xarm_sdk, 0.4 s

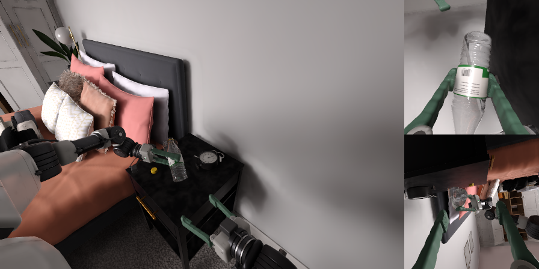R 494 223 120, 25 92 -31, -97 26 0, 100. L 638 452 95, 41 -89 -19, 22 30 -93, 57. Camera 255 50 626, 67 46 -58, 57 -82 0
right.set_servo_cartesian([494.2, 222.8, 119.9, -179.5, 72.0, -104.5])
right.set_gripper_position(685)
left.set_servo_cartesian([637.8, 452.4, 95.3, -101.6, 18.6, -159.3])
left.set_gripper_position(392)

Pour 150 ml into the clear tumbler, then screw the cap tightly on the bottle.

right.set_servo_cartesian([494.1, 222.8, 120.0, -179.4, 72.0, -104.5])
left.set_servo_cartesian([637.9, 453.8, 97.6, -103.4, 21.3, -159.9])
left.set_gripper_position(384)
